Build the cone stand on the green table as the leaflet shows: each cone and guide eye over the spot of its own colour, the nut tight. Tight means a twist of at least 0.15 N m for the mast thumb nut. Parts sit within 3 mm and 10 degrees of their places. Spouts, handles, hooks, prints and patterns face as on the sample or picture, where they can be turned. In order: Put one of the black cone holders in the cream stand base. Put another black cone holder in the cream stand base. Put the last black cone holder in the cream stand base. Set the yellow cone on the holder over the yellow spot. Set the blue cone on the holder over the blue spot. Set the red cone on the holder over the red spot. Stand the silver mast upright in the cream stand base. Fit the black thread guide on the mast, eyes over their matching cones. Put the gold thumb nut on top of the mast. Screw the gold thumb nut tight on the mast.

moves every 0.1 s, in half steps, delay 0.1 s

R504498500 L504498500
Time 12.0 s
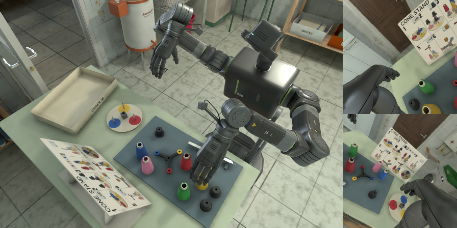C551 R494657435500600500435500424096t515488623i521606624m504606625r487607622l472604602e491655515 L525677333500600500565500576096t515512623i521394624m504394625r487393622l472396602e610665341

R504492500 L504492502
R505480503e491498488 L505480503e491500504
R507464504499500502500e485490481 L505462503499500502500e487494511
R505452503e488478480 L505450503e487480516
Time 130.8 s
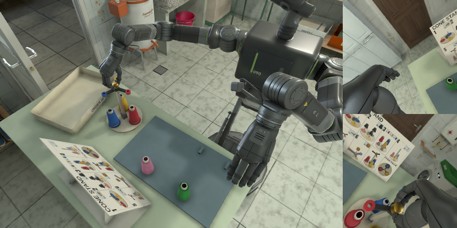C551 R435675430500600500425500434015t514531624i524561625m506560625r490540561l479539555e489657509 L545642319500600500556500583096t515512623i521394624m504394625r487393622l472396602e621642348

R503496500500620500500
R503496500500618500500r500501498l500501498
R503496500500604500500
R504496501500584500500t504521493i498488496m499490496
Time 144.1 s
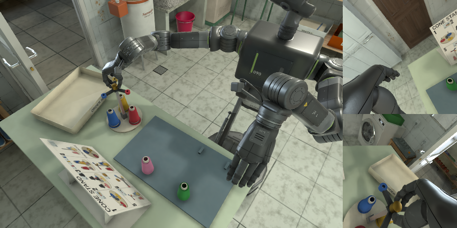C551 R435675430500600500402500519020t514529624i525567626m506561624r490542556l478542551e486659491 L545642319500600500556500583096t515512623i521394624m504394625r487393622l472396602e621642348

R503496502500384500500r500499506l500499504
R504496501498382499500t501499500r500499504
R503496500498384499500t501499500m501501500r500500503l501499506
R501496498497384500500i500499499r500500502l501499504
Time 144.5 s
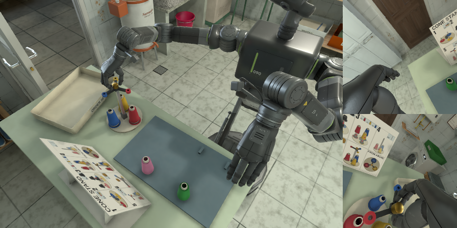C551 R435675430501600501417501444028t515526624i524569626m506568625r490540562l478540555e489658506 L545642319500600500556500583096t515512623i521394624m504394625r487393622l472396602e620642348

R501496498497386500500r500500502l501499504e496498488
R503498500497388500500r500500502
R502496501497386500500r500500502
R502498501500386500500r500500502
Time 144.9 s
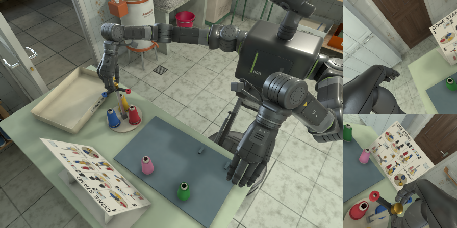C551 R435675430500600500481500402028t515525624i524568625m507568625r490540564l479539559e488658504 L545642319500600500556500583096t515512623i521394624m504394625r487393622l472396602e620642348

R503496500500400500500
R506496499502420501500m500499500
R507496500500452503500t500504500i500497500m500495500
hold
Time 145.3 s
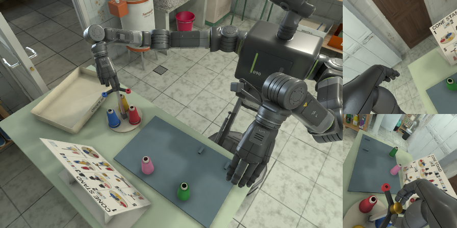C551 R434675430501600500543500410027t515525624i524568625m507567625r490540566l479539560e485654483 L545642319500600500556500583096t515512623i521394624m504394625r487393622l472396602e621642348

Rt500504500i500496500m500495500
Rt500504500i500496500m500495500
R502498501500516500500t500501500m499500500
R503498500500538500500t500499500m500501500
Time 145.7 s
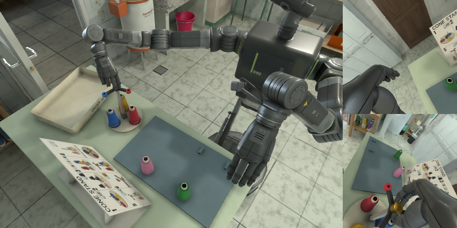C551 R435675430500600500547500412020t515529624i524564625m507562625r490540566l479539560e485652481 L545642319500600500556500583096t515512623i521394624m504394625r487393622l472396602e621642348

R503498502500570500500t501507498m500496498
R505498503500594500500t502516495i499495498m500492497r500500497l500500498e514526610
R505498503500608500500t503524492i498491497m499488495l501500497
R506496502500612500500t503522493r500500497
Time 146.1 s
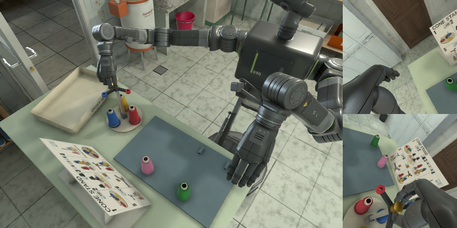C551 R434675430500600501497501400017t515531624i524563625m506562625r490540564l479539558e486658495 L545642319500600500556500583096t515512623i521394624m504394625r487393622l472396602e621642348

R506496499499614502500t502521493i498490497r500500497l501501497
R505496496499614502500m500490496r500500497
R502496497497616500500i499489497r500500497l500500498
R503496500498618499500r500500497l500500498
